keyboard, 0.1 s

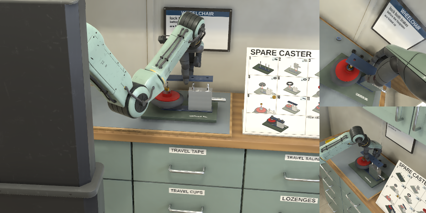R 94 734 1767, 0 100 0, 13 0 99, 34, tips 20 30 149, 31 83 150, 8 83 149, -13 50 69. Base. Camera 1788, 0 43 90, 100 0 0

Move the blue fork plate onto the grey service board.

> a3 w14 x15
